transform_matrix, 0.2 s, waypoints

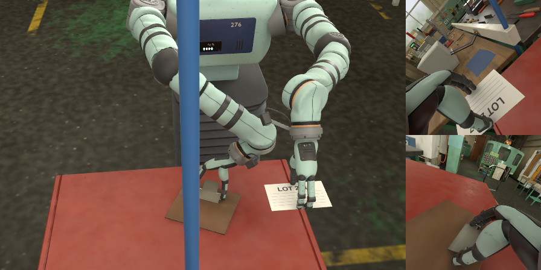R 539 -92 19, 38 -23 -90, -41 -91 7, 61, tips 14 2 106, 18 71 106, 3 79 105. L 737 68 202, 1 -3 -100, -100 0 -1, 58, tips 13 -5 105, 18 -74 105, 3 -75 105. Camera 1402 -209 909, -78 9 -63, 11 99 0
right matrix: 0.833 -0.405 0.377 0.539 -0.338 -0.912 -0.233 -0.092 0.438 0.067 -0.896 0.019; gripper: 0.061; thumb: 0.014 0.002 0.106; index: 0.018 0.071 0.106; middle: 0.003 0.079 0.105
left matrix: 0.002 -1.000 0.013 0.737 -0.999 -0.002 -0.034 0.068 0.034 -0.012 -0.999 0.202; gripper: 0.058; thumb: 0.013 -0.005 0.105; index: 0.018 -0.074 0.105; middle: 0.003 -0.075 0.105

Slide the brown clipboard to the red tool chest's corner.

right matrix: 0.879 -0.241 0.411 0.526 -0.188 -0.968 -0.165 -0.050 0.437 0.068 -0.897 0.019; gripper: 0.046; thumb: 0.012 0.014 0.106; index: 0.018 0.068 0.106; middle: 0.004 0.070 0.105
left matrix: 0.002 -1.000 0.012 0.737 -0.999 -0.002 -0.033 0.068 0.033 -0.012 -0.999 0.202; gripper: 0.043; thumb: 0.014 -0.019 0.104; index: 0.018 -0.066 0.105; middle: 0.003 -0.070 0.105
